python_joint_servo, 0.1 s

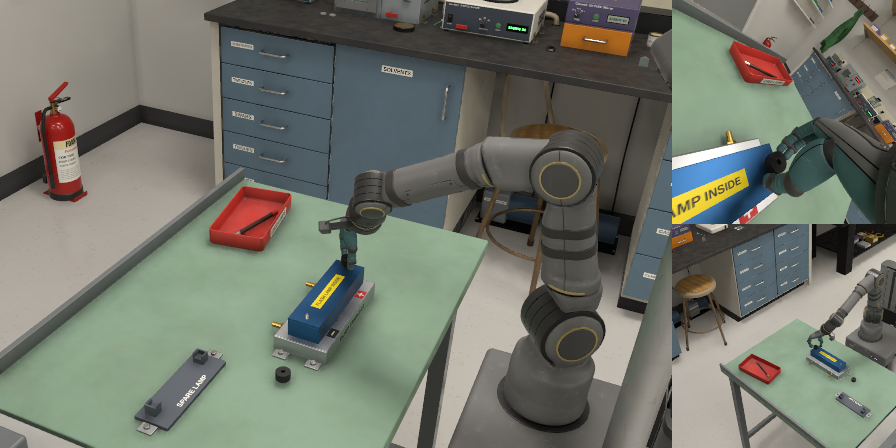R joints -33 3 -36 118 -41 46 81, 455 -96 85, -1 0 -100, 52 -85 -1, 31, tips 13 17 104, 17 61 105, 4 61 105. Torso joints 467. Base. Camera 43 1015 842, 32 -80 -50, -92 -40 5
arm.servo_j([-0.579, 0.046, -0.633, 2.053, -0.713, 0.800, 1.416])
arm.gripper.move(0.031)
arm.move_thumb(0.013, 0.017, 0.104)
arm.move_index(0.017, 0.061, 0.105)
arm.move_middle(0.004, 0.061, 0.105)
torso.move(0.467)
base.move(0.000, 0.000, 0.000)

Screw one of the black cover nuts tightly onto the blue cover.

arm.servo_j([-0.556, -0.087, -0.725, 2.166, -0.529, 0.477, 0.698])
